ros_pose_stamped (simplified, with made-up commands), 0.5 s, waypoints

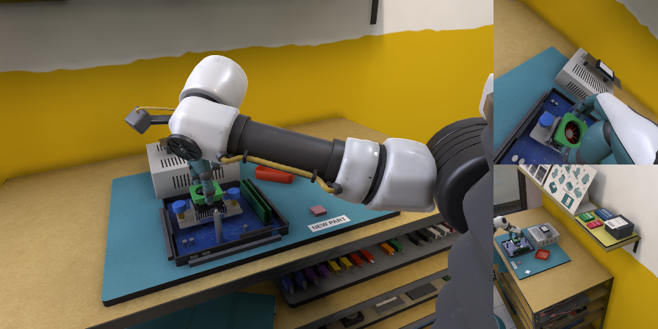R 461 -328 83, 0 0 -100, 59 -81 0, 49, tips 15 14 124, 23 79 125, 6 78 125, -10 41 57, -21 41 52. Base. Camera 233 118 356, 28 -86 -42, -96 -27 -7
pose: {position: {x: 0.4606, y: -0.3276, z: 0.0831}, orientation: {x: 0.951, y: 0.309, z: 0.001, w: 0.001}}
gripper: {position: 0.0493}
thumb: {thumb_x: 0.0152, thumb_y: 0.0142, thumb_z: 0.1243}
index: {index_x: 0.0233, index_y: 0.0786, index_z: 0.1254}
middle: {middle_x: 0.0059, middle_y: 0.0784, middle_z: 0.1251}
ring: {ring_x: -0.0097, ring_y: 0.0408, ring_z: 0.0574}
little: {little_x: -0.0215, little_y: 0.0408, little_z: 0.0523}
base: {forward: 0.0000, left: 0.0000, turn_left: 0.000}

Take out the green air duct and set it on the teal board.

pose: {position: {x: 0.5345, y: -0.2955, z: 0.0933}, orientation: {x: 0.916, y: 0.401, z: -0.001, w: -0.001}}
gripper: {position: 0.0344}
thumb: {thumb_x: 0.0162, thumb_y: 0.0276, thumb_z: 0.1226}
index: {index_x: 0.0228, index_y: 0.0719, index_z: 0.1247}
middle: {middle_x: 0.0057, middle_y: 0.0707, middle_z: 0.1234}
ring: {ring_x: -0.0106, ring_y: 0.0426, ring_z: 0.0557}
little: {little_x: -0.0214, little_y: 0.0416, little_z: 0.0514}
base: {forward: -0.0001, left: 0.0000, turn_left: 0.000}
